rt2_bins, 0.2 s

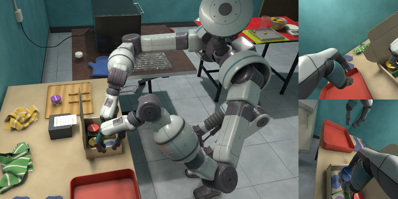R 741 171 134, 4 -1 -100, 58 82 1, 35, tips 22 20 153, 21 95 154, 9 56 79. L 761 392 246, 17 1 -99, -99 0 -17, 22, tips 22 -37 153, 30 -79 154, 6 -80 155. Base. Camera 803 1108 1047, -21 -76 -62, -97 22 5

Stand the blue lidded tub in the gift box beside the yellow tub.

0 128 128 127 128 128 130 212 128 128 128 128 128 128 128 128 128 128 128 128 128 128 128 209 128 128 128 128 128 128 128 128 128 128 128 128
